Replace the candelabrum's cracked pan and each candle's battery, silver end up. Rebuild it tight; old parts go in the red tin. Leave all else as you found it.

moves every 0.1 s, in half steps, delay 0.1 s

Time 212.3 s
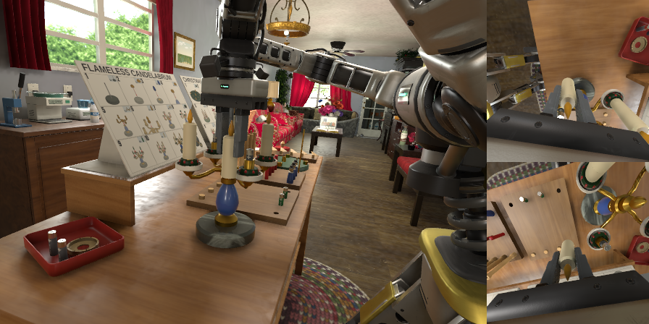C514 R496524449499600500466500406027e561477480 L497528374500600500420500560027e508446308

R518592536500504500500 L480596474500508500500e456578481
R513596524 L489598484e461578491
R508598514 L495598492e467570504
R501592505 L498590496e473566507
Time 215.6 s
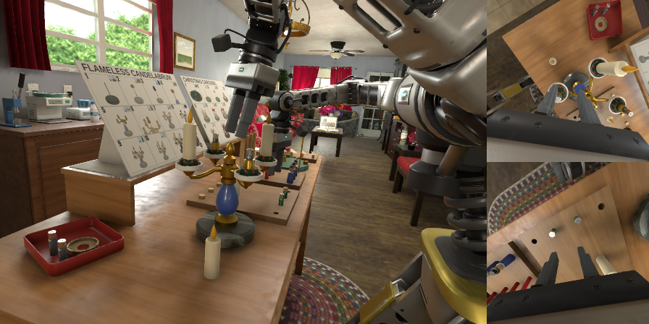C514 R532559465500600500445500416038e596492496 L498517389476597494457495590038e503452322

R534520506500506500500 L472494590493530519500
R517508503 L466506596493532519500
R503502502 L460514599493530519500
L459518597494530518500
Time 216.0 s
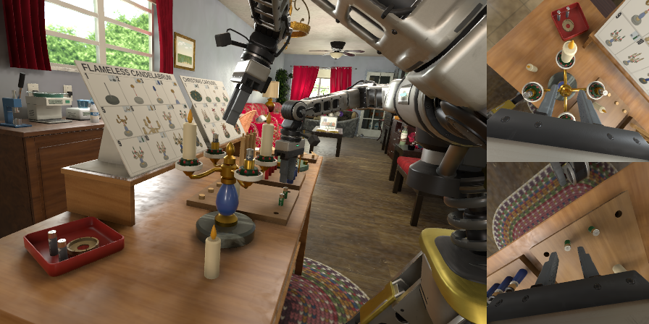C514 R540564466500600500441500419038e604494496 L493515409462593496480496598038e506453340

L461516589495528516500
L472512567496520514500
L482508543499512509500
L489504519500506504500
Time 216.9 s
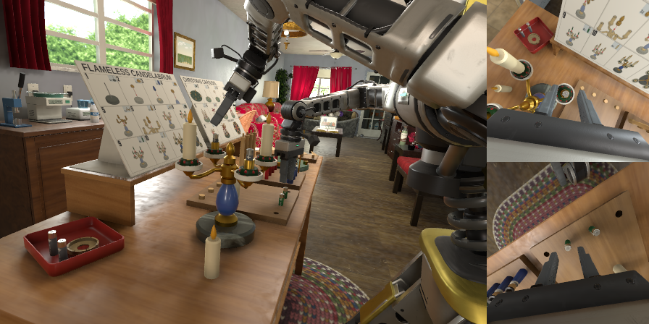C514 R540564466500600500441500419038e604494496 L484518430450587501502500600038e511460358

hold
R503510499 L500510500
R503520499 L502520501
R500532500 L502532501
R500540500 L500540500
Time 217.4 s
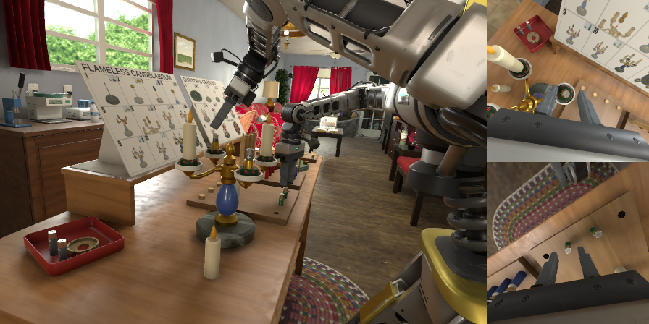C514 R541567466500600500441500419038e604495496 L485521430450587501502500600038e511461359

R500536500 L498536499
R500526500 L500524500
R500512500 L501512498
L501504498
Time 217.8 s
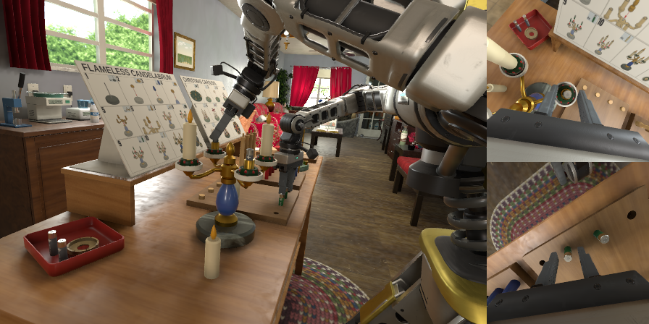C514 R541574466500600500441500419038e602497496 L485528430450587501502500600038e510464359

hold
R500500500500500500462 L500500500500500500462
hold
hold
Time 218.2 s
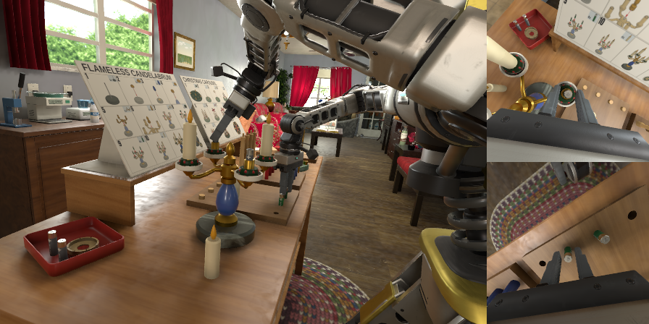C514 R541574466500600500441500419014e602497496 L485528430450587501502500600015e510464359

hold
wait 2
R500484500 L500486500
R500466500 L500468500
R500446500 L500448500
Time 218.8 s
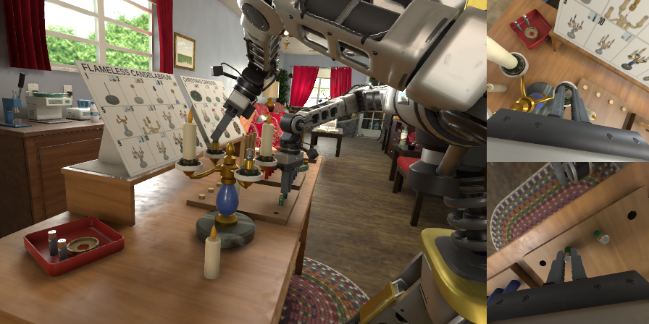C514 R541573466500600500441500419013e603497496 L485527430450587501502500600013e510464359

R498434499 L498436499
R485426491e488474500 L491434492e510470487
R470422480 L482442483e503472479
R456420469 L456464460e487480460
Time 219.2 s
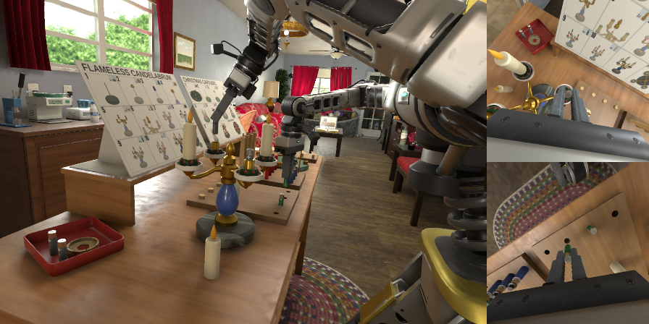C514 R539559465500600500441500419013e603493496 L484514430450587501502500600013e512458357

R447418464 L435490438
R441416462 L425500427
R441416462 L425502427
R440420460 L424502429
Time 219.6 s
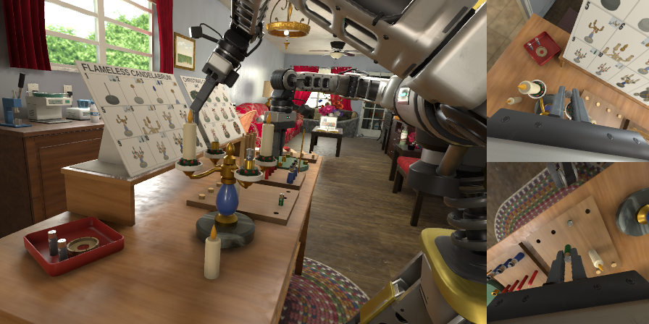C514 R528540458500600500441500419013e590486494 L471510418450587501502500600013e507456346

R437426458 L425504427
R428436453e424458459 L426514428
R421448449 L430526430
R416464445 L435544438
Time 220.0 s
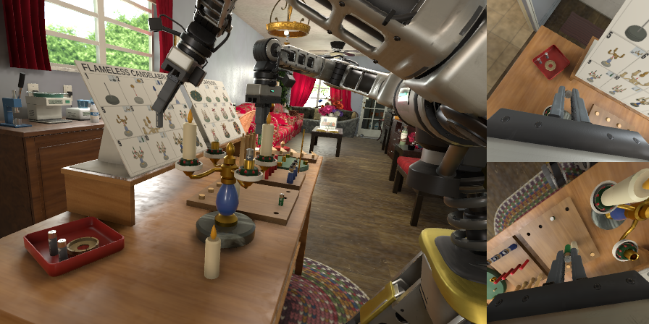C514 R516525450501600500441500419013e574477487 L457510404450587501502500600013e500458332

R414478442 L440560444
R415490443 L450576451
R421498449 L459586459
R441502462 L469592470e485538486
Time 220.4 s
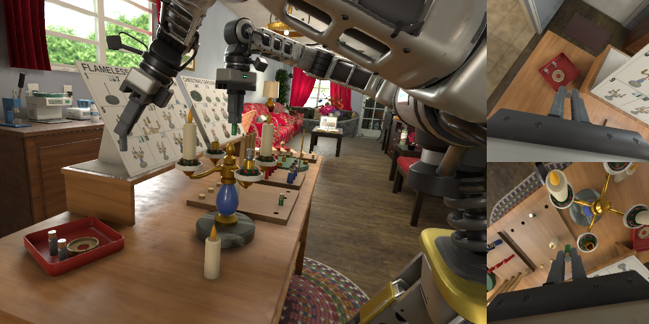C514 R495518436501600500441501419013e555473473 L441524389450587501502500600013e496465323

R462502478 L475592476
R482500491 L482588483
L487586487
L492582493
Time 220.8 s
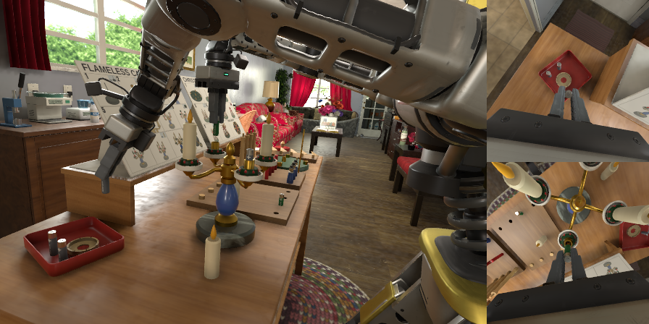C514 R486518430501600500441500419013e548473465 L435544383450587501502500600013e492475321

L497578498
R500500500 L498560499
L500538500
L500518500
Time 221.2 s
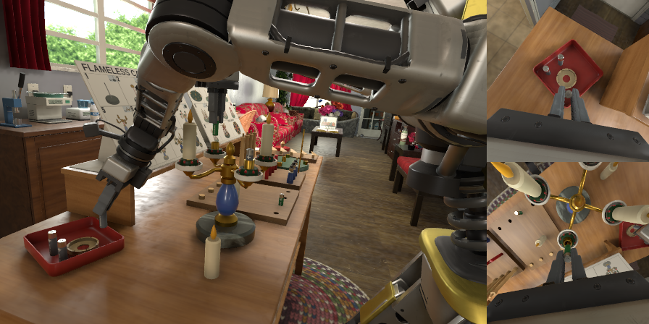C514 R486518430500600500441500419013e548473465 L434560382450587501502500600013e491484323

hold
hold
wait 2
R502502501 L503500499
R502504501 L504504498
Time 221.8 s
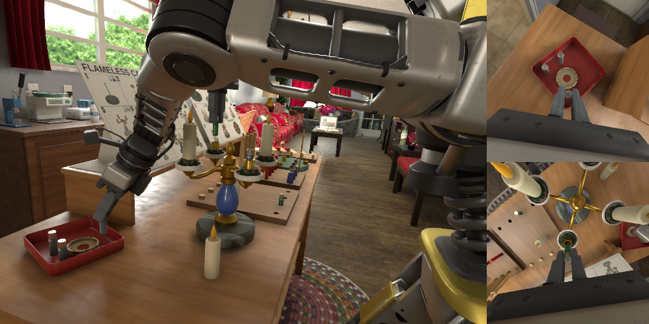C514 R486518430500600500441500419013e548473465 L434563382450587501502500600013e490485323

R502508501 L501506498
R503510499 L501508498
R501510498 L500510500
R500510500 L500510500
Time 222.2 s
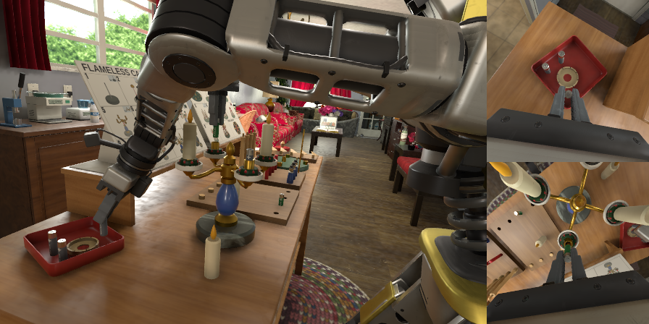C514 R486519430500600500441500419013e548474466 L434564382450587501502500600013e490485323

R500512500 L500510500
R500512500 L500510500
R500510500 L500510500
R500510500 L500510500
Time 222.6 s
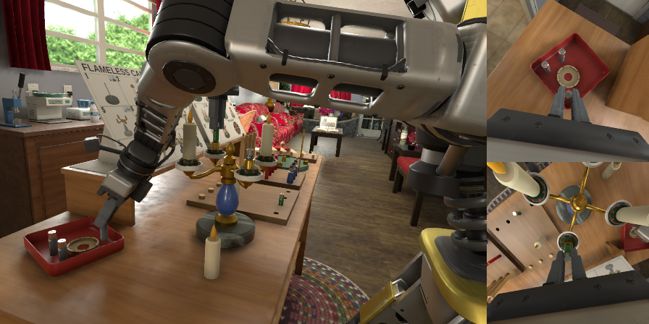C514 R486522430500600500441500419013e548475466 L434567382450587501502500600013e490487324

R500510500 L502510501
R500510500 L500510500
R500510500 L500508500
R500510500 L500508500e499516495
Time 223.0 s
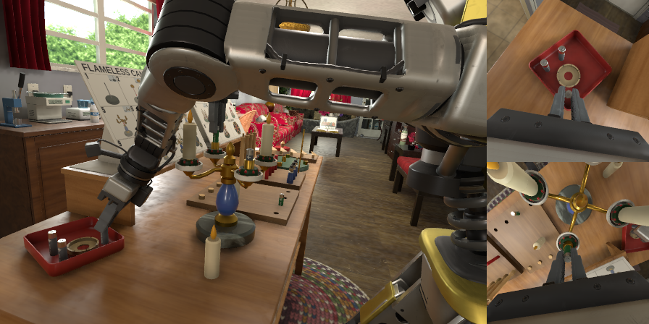C514 R486524430500600500441500419013e548476466 L435569382450587501502500600013e490488324

R500510500 L500510500
R500510500 L498510499
R500510500 L499508502
R500510500 L502510501
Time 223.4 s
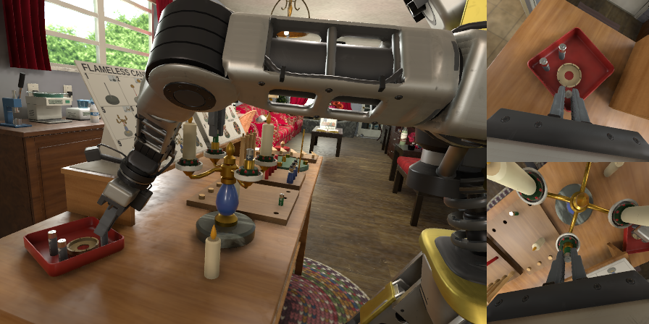C514 R486526430500600500441500419013e548477467 L434571382450587501502500600013e490491324

R500510500 L500508500
R500510500 L500504500
R502508501
hold
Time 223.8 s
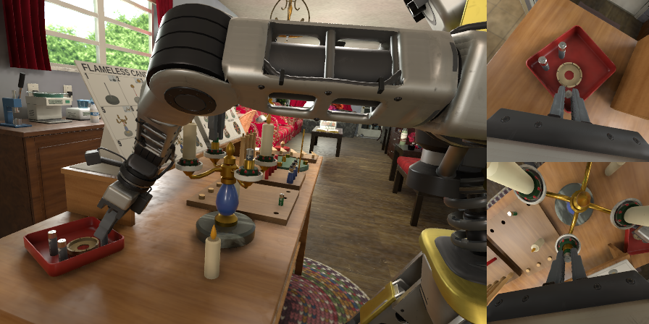C514 R486529430500600500441500419013e548478467 L434573382450587501502500600013e490492324

R500502500
hold
hold
R500502500500500500513 L500500500500500500513
hold
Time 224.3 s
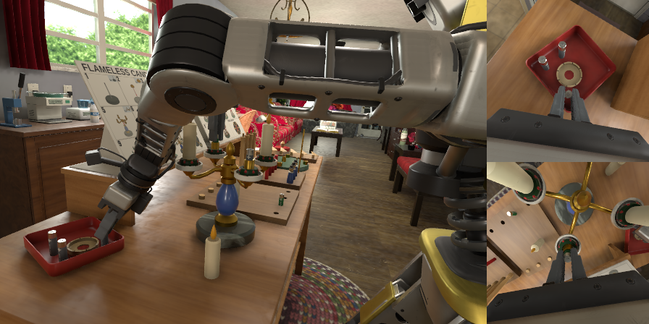C514 R486529430500600500441500419013e548479467 L435573382450587501502500600013e490492324

hold
hold
R500490500 L500492500
R500476500 L500476500
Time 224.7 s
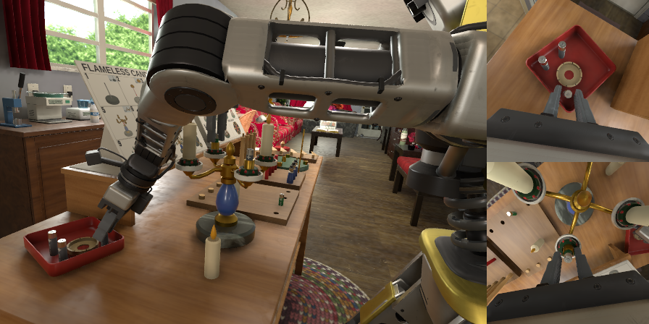C514 R486529430500600500441500419026e548479467 L435573382450587501502500600026e490492324

R502450501e501468491 L501452498
R503420502 L504424498
R524430510500500500507 L520408491500500500505
R562474525 L542408481
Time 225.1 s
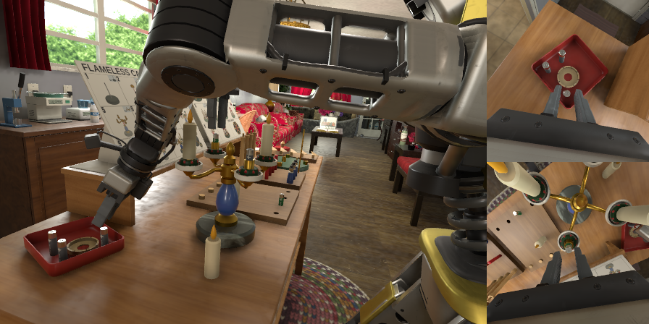C514 R486521431500600500441500419026e548473466 L435565382450587501502500600026e490486321

R588516536500500500509 L558414474500500500505
R593540539 L565416473e519440448
R588558536 L568418475e522444455
R580570534 L576426482e523450465
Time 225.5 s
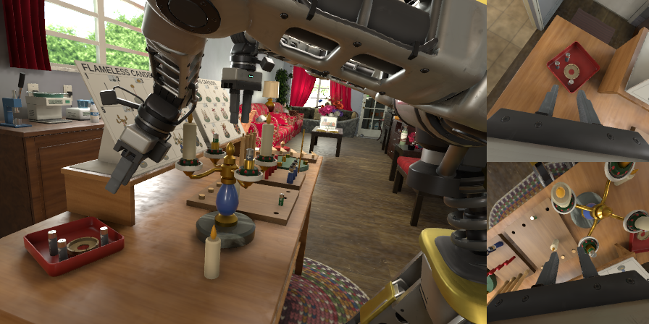C514 R503519437500600500441500419036e561473479 L446543377449586502502499600036e493473310

R573580530 L585436495
R565588527 L592446506
R560592524 L597456516
R556594524 L601468525
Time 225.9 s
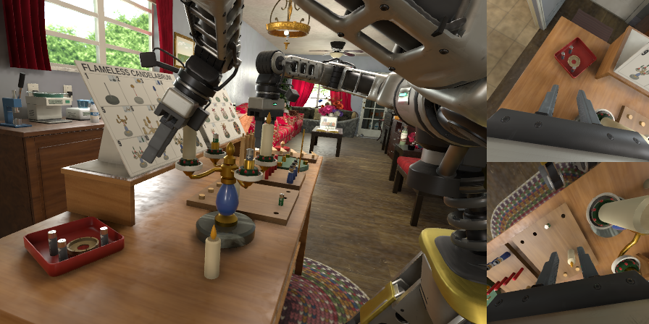C514 R519536444500600500441500419036e575482489 L465528375449586502502499600036e498463304

R552592522e549534520 L604476532e514462543
R550588521 L604480536e515462553
R544572517 L602482535e516466559
R530550513 L596482534e518468560
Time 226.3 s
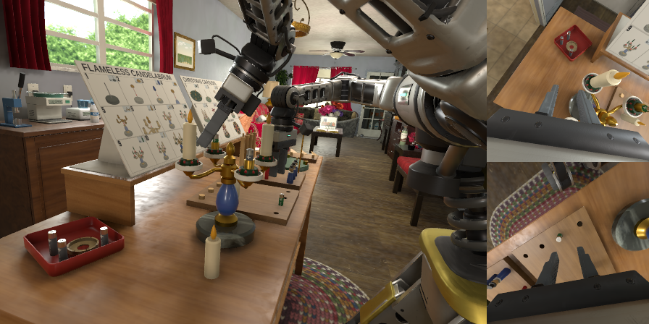C514 R530554448500600500441500419036e586490494 L484522380449586502502500600036e501455312

R516528507 L580486526e519474551
L554490518
L531496511
L511498504
